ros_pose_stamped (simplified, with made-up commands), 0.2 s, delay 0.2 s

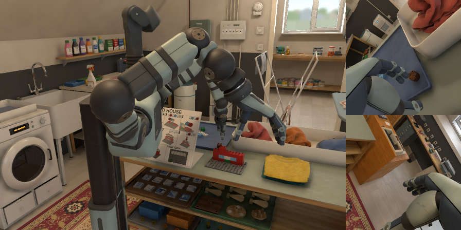R 435 -357 441, 0 0 -100, 100 0 0, 81, tips 13 -10 103, 18 89 104, 3 90 105, -11 90 102. L 406 427 118, -1 0 -100, -9 -100 0, 44, tips 13 -11 104, 20 -67 105, 5 -68 105, -9 -34 54. Base. Camera 311 -975 701, -12 94 -31, 99 12 -2
right_pose: {position: {x: 0.4353, y: -0.3568, z: 0.4413}, orientation: {x: -0.707, y: -0.707, z: 0.001, w: 0.001}}
right_gripper: {position: 0.0806}
right_thumb: {thumb_x: 0.0126, thumb_y: -0.0104, thumb_z: 0.1033}
right_index: {index_x: 0.0177, index_y: 0.0890, index_z: 0.1043}
right_middle: {middle_x: 0.0033, middle_y: 0.0896, middle_z: 0.1053}
right_ring: {ring_x: -0.0105, ring_y: 0.0899, ring_z: 0.1022}
left_pose: {position: {x: 0.4064, y: 0.4267, z: 0.1178}, orientation: {x: -0.999, y: 0.044, z: 0.003, w: 0.002}}
left_gripper: {position: 0.0441}
left_thumb: {thumb_x: 0.0127, thumb_y: -0.0108, thumb_z: 0.1040}
left_index: {index_x: 0.0197, index_y: -0.0674, index_z: 0.1054}
left_middle: {middle_x: 0.0050, middle_y: -0.0675, middle_z: 0.1053}
left_ring: {ring_x: -0.0085, ring_y: -0.0339, ring_z: 0.0539}
base: {forward: 0.0000, left: 0.0000, turn_left: 0.000}

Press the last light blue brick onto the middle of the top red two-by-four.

right_pose: {position: {x: 0.4351, y: -0.3564, z: 0.4415}, orientation: {x: -0.707, y: -0.707, z: 0.001, w: 0.001}}
left_pose: {position: {x: 0.3780, y: 0.5106, z: 0.1185}, orientation: {x: -0.994, y: -0.107, z: 0.007, w: 0.003}}
left_gripper: {position: 0.0444}
left_thumb: {thumb_x: 0.0129, thumb_y: -0.0110, thumb_z: 0.1041}
left_index: {index_x: 0.0197, index_y: -0.0676, index_z: 0.1054}
left_middle: {middle_x: 0.0051, middle_y: -0.0670, middle_z: 0.1052}
left_ring: {ring_x: -0.0083, ring_y: -0.0337, ring_z: 0.0552}
base: {forward: -0.0001, left: 0.0000, turn_left: 0.000}
